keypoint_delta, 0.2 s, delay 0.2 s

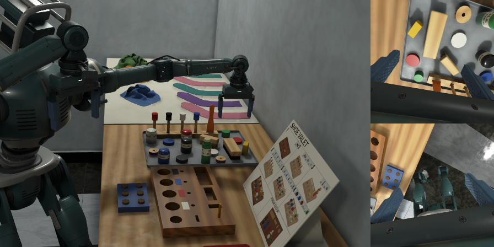R -249 461 1093, 0 100 0, -67 0 -74, 110. L 236 689 1761, -1 100 0, -98 -1 -18, 110. Base. Camera 859, 2 39 92, 100 -5 0

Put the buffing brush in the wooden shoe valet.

R495500497501500499497500502 L500512500539500508460500493 B500500500
